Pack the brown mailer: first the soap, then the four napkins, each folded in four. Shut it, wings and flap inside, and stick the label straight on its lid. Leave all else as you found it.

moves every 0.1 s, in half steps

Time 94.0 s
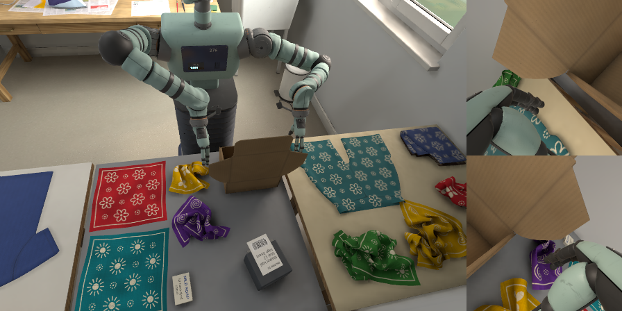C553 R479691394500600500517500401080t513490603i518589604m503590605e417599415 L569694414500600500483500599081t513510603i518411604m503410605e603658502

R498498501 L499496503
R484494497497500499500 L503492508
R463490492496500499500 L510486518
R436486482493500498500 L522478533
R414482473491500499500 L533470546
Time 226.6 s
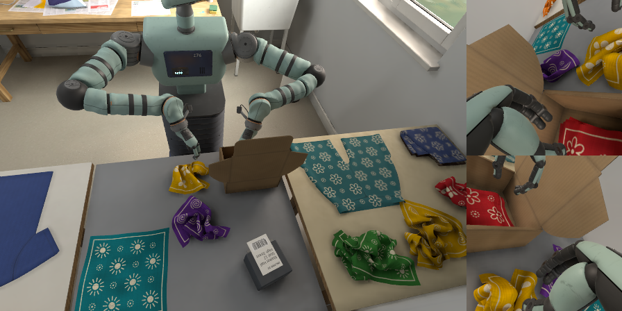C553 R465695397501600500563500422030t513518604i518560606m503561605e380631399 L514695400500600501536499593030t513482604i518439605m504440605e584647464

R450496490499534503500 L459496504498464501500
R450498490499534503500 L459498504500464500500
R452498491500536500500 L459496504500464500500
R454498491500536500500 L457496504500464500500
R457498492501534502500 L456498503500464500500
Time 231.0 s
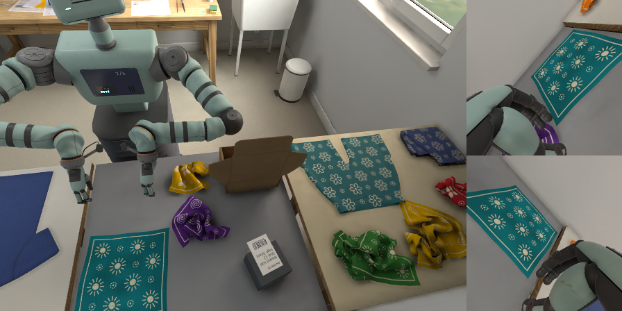C553 R384696346500600500516501401030t513518604i518560606m503561605e309629365 L434696353500600501484499599030t513482604i518439605m504440605e501655402

R514512406 L513510404498502501500
R513514409499502498500 L512514407
R512516413 L511516411
R512518419 L510518418
R512520426e537522489 L510520425497502499500
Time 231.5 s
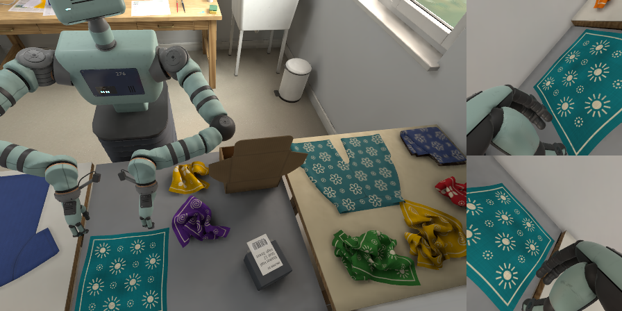C553 R387701323500600501515501401030t513518604i518560606m503561605e315635363 L437701330500600501485499599030t513482604i518439605m504440605e494658397

R512522430e539522491 L511522428
R510524433 L510524433
R508526438497502499500 L508526438
R508528444 L508528444498502501500
R507528449 L507528447
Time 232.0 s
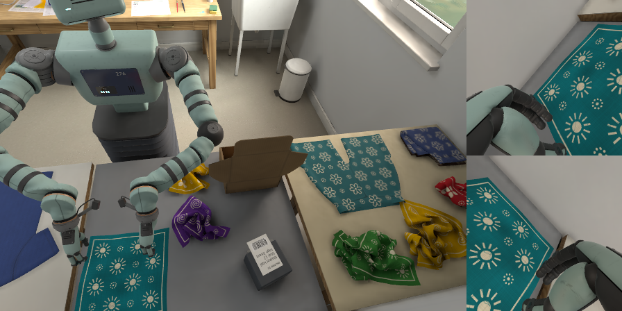C553 R391709303500600501514501401030t513518604i518560606m503561605e325642362 L440709310500600501486499599030t513482604i518439605m504440605e484660392

R509530452 L506530451
R508534457 L508532455
R508540461 L508538461
R507544466498502501500 L505544466
R505538479 L503540478
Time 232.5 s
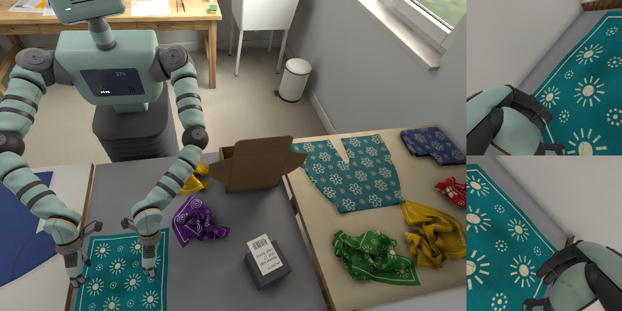C553 R393720290500600501514501401030t513518604i518560606m503561605e338651362 L443720297500600501486499599030t513482604i518439605m504440605e470662387

R502532493 L501530491
R500524500 L500522500
R501516504 L499516504
R499512504 L499512504
R499510504 L499510504
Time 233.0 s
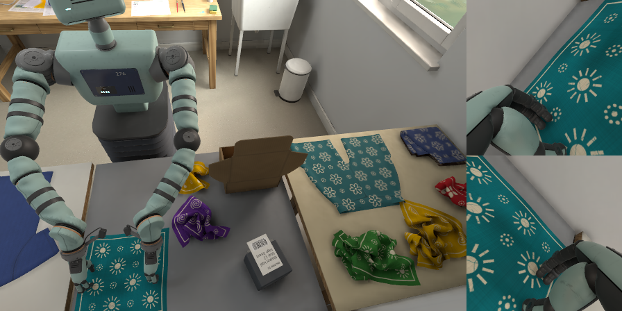C553 R393727289500600500513500401030t513518604i518560606m503561605e343657364 L443727295500600500486500599030t513482604i518439605m504440605e464664387

R499506504 L499506504
R499502504 L499502504
Lm500499500
hold
hold
Rt500506500i500495500m500495500 Lt500496500i500504500m500504500
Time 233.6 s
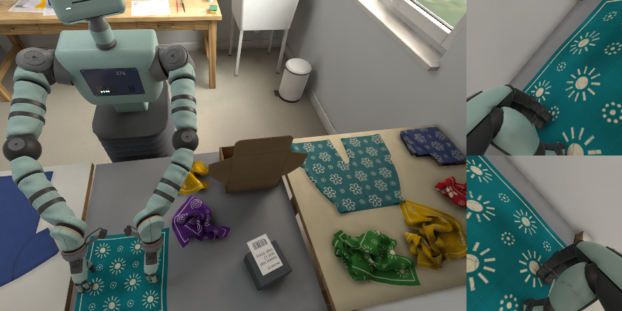C553 R393728289500600500513500401030t513518604i517560605m503560605e344657365 L443728295500600500486500599030t513482604i518439605m504440605e463665387

hold
Ri500494500m500495500 Lt500496500i500505500m500505500
Rt500505500i500494500m500495500 Lt500496500i500505500m500505500
Rt500504500i500494500m500495500 Lt500496500i500505500m500505500
Rt500504500i500494500m500495500 Lt500496500i500505500m500505500
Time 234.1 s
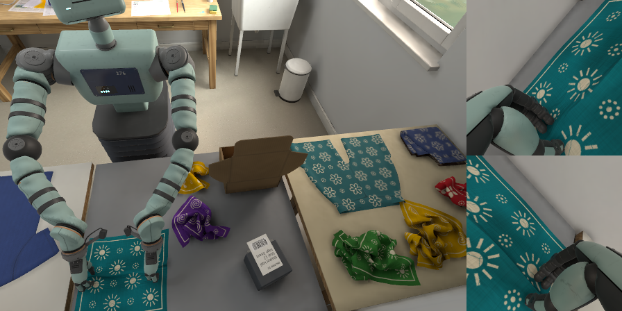C553 R393728289500600500513500401015t513525605i517553606m503553605e344657365 L443728295500600500486500599019t513477604i518445605m504447605e463665387

Rt500504500i500494500m500495500 Lt500496500i500505500m500505500
Rt500504500i500494500m500495500 Lt500496500i500505500m500505500
Rt500505500i500494500m500495500 Lt500496500i500505500m500505500
Rt500505500i500493500m500495500 Lt500495500i500505500m500505500
Rt500505500i500493499m500495500 Lt500495500i500505500m500505500
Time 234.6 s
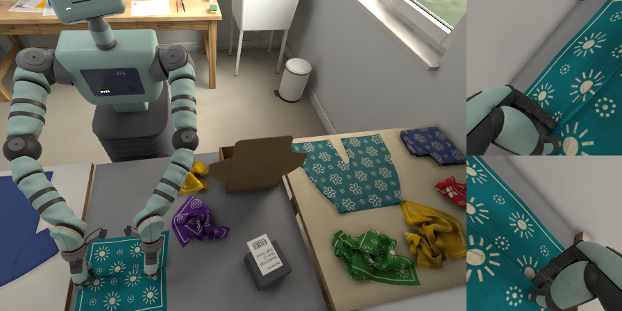C553 R393728288500600500513500401003t513530605i517546606m503546605e344657365 L443728295500600500486500599008t513473605i518451605m504453605e463665387

Rt500505500i500493498m500495500 Lt500495500i500505500m500505500
Rt500506500i500494498m500495500 Lt500495500i500506500m500505500
Rt500502499m500494499 Lt500494500i500506499m500505500
Rt500506498i500495498m500498499 Lt500494500i500506499m500505500
Rt500510496i499492497m500497498 Lt500493499i500505498
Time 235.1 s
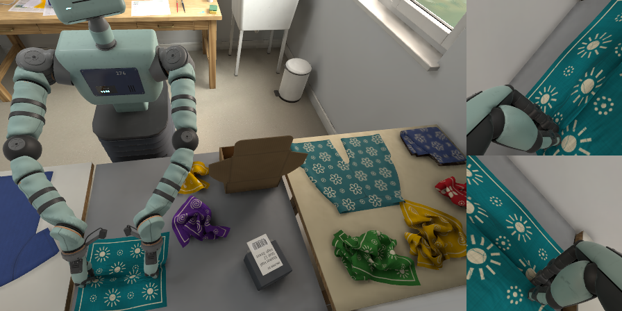C553 R393728289500600500513500401000t513532605i518543606m503541605e344657365 L443728296500600500486500599000t513469606i518459605m503460606e463665387

Rt501513496i499491497 Lt500494498i499502499m500502499
Lt500488496i499505498m500505498
Lt501485495i499505498m500506497
Rt501513496m501497499
Ri498492497
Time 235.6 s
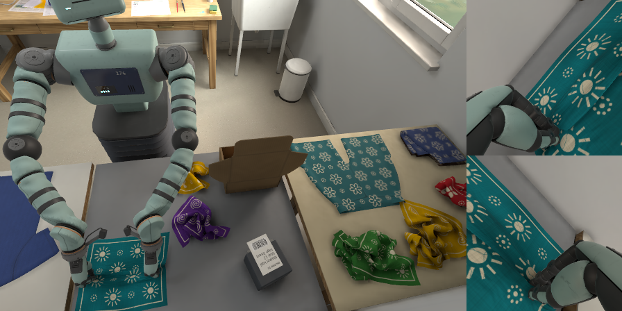C553 R393728289500600500513500401000t513533605i519542605m503541605e344657365 L443728296500600500486500599000t512468605i518462604m502461606e463665387

hold
Rm500496498
Lm501502499
Ri498491496
R499500503 L501498504
R499492503 L501490504
R499484503 L501484502
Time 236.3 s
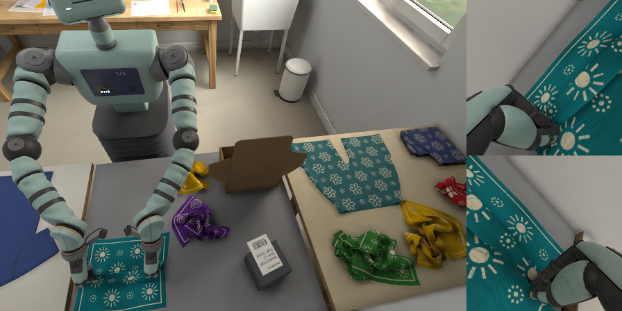C553 R393728289500600500513500401000t512533605i517543606m503540605e344657364 L443727296500600500486500599000t511465605i518461604m503463605e464665387

R499478504 L499478504
R498476507 L498474507
R498476507 L500476506
R499482504 L501482504
hold
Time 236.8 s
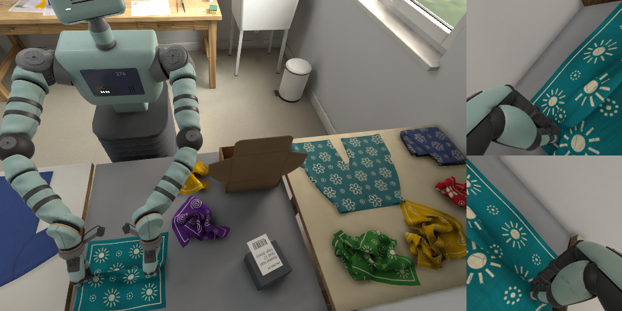C553 R393723289500600500513500401000t512533605i517543606m503540605e341654363 L443723296500600500486500599000t512465605i518461605m503463605e467663387

R499496503 Lt501499500i500498501m500495501
hold
hold
Lm500498500
Lt501497499
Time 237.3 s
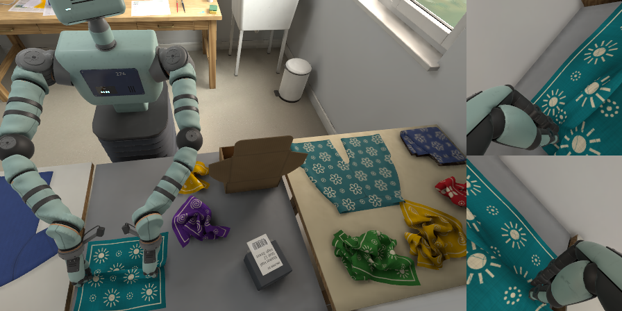C553 R393723289500600500513500401000t512533605i517543606m503540605e341654363 L443723295500600500486500599000t512466605i518458605m503459606e467663387

R498496505 L500496506
R498496507
Lt501497499i499501500
hold
Li500501500
Lt501496499m500501500
hold
Lt501497499
Lt501498499
Lm500500499
hold
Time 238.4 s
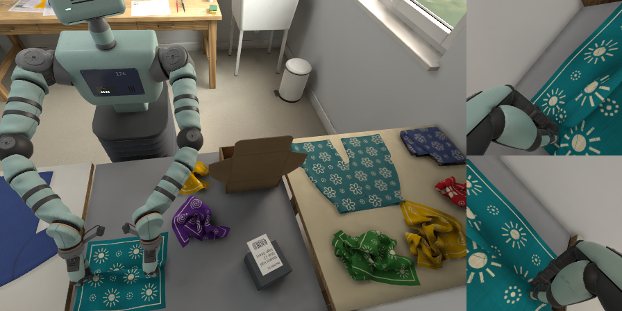C553 R393723289500600500513500401000t512533605i517543606m503540605e340654363 L443723296500600500486500599000t512465605i518458605m503459605e467663387

L499496504t501496499
Lm500501500
Li500501499
hold
L499496504t501497499
Lt501498499i500499500m501500500
hold
hold
Lt501496499i500499500
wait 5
Li501498500
hold
Lt500497499
hold
hold
hold
R499498503t502516494i499488495 Lt500499499i501497501m500499500
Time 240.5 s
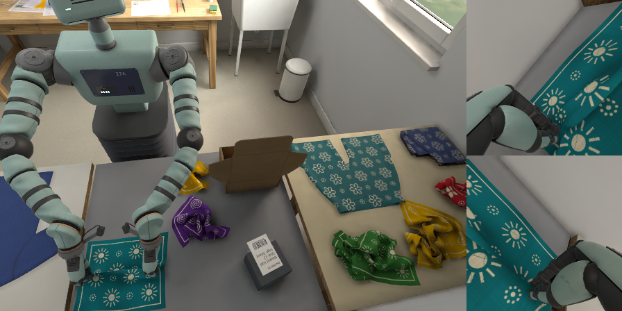C553 R393723289500600500513500401000t512533605i517543606m503540605e340654363 L443723296500600500486500599000t511466605i519460605m504459605e467663387

R499500503t503527487i498481491m501492495 L501498502t500505500i501491502m499493501
R499502504t506537478i498474485m502488493e511500500 L501502502t500514500i502483502m499486501
R499504504t506538477i499473484 L500502500t500517500i501483500m500484500
R499504503m502488493 L500502500i500484499m500487499
R499504504 L500502500t501507500i499490499
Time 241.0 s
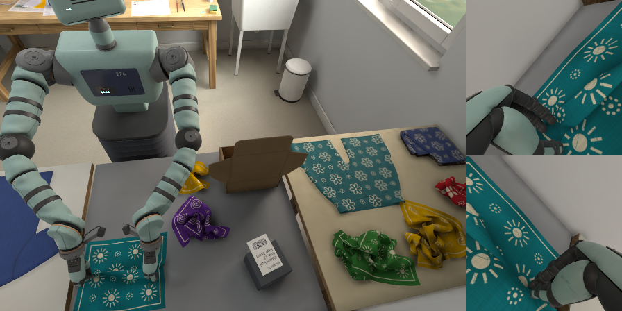C553 R393724289500600500513500401000t512535605i518539605m502540605e341654363 L443724295500600500486500599024t511480604i520443606m503443605e466663387

R499504504 L500504500i498495500m500496500
R497504503 L500502500
R497502503 L501500502
R499500504m501487492 L501500504
Lt501499500i500501500
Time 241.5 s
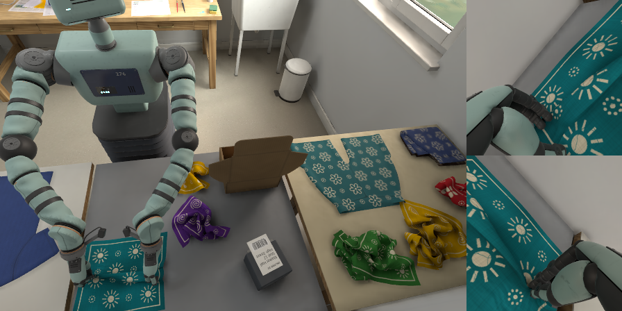C553 R393726289500600500513500401000t512535605i518539605m503540605e342655364 L443725294500600500486500599031t512483605i518438606m503440605e463664386

hold
L499496504
hold
hold
L499500504
L499502504
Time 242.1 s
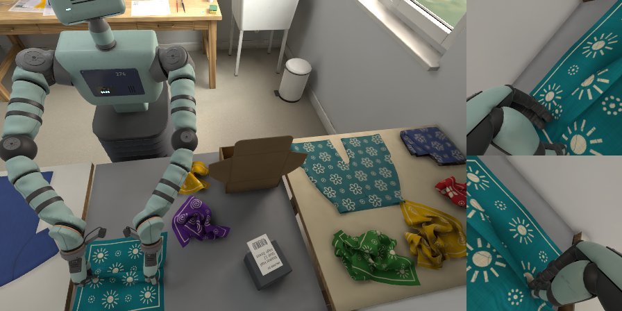C553 R393726289500600500513500401000t512535605i518539605m504541605e342655364 L443726294500600500486500599030t513482605i518439606m503440605e463664386

L499504504
L500504506
L500504506
L501504504
hold
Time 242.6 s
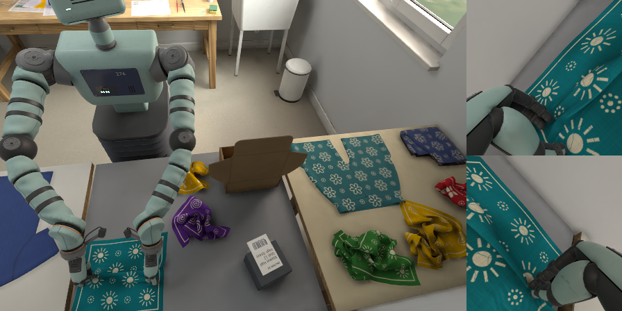C553 R393726289500600500513500401000t512535605i518539605m504541605e342655364 L443728294500600500486500599030t513482605i518440606m503440605e461664386

L500500506i500499500
hold
Li500499499
Lt500497500i500504500m500503500
Lt500495500i500505500m500505500
Li500504500
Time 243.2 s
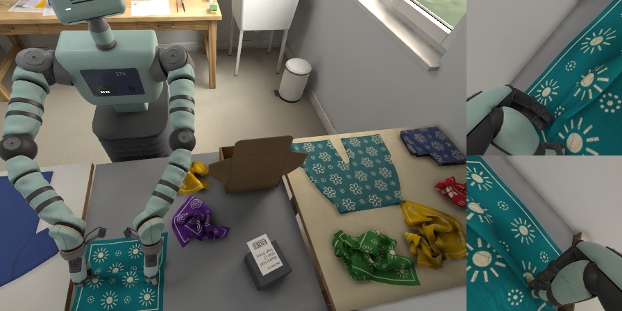C553 R393726289500600500513500401000t512535605i518539605m504541605e342655364 L443728294500600500486500599028t513481605i518441605m503441605e461664386

Lt500495500i500506500m500505500
Lt500495500i500505500m500505500
Lt500495500i500505500m500505500
Lt500495500i500506500m500505500
Lt500495500i500506500m500505500
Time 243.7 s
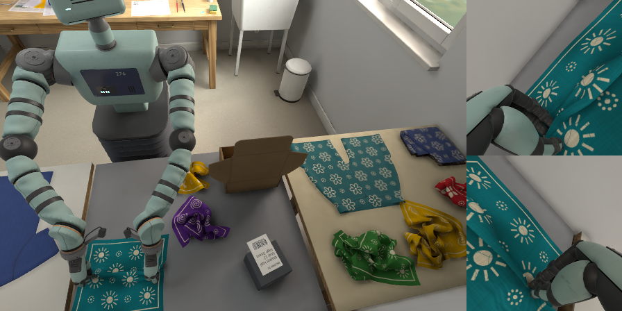C553 R393726289500600500513500401000t512535605i518539605m504541605e342655364 L443728294500600500486500599013t513475605i518449606m503449605e461664386

Lt500494500i500506500m500505500
Lt500494500i500506500m500505500
Lt500494500i500506500m500505500
Lt500494500i500506499m500505500
Lt500493500i500507498m500506500
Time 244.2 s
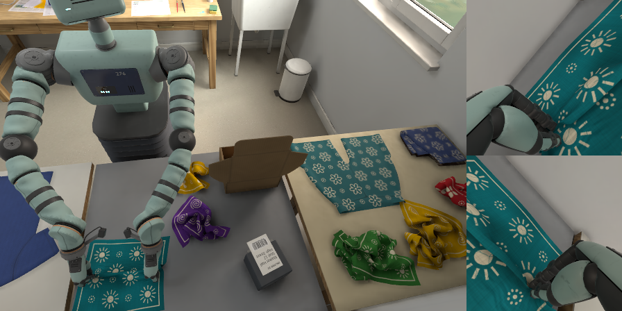C553 R393726289500600500513500401000t512535605i518539605m504541605e342655364 L443728294500600500486500599001t513469606i518456606m503456606e461664386

Lt500495499i499504498m500506499
Lt500492498i499506498m500502499
Lt501487496i498509497m500504498
Lt501483494i498510496m501505497
hold
Li499511496
